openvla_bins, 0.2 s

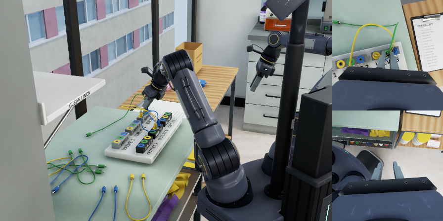R 372 -101 1664, -36 83 43, 17 -39 90, 30. L -89 -27 1769, -41 66 63, 61 -32 73, 11. Base. Camera 788, -1 -92 -40

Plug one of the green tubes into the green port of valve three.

128 128 128 128 128 128 70 128 128 128 128 128 128 0 128 128 128
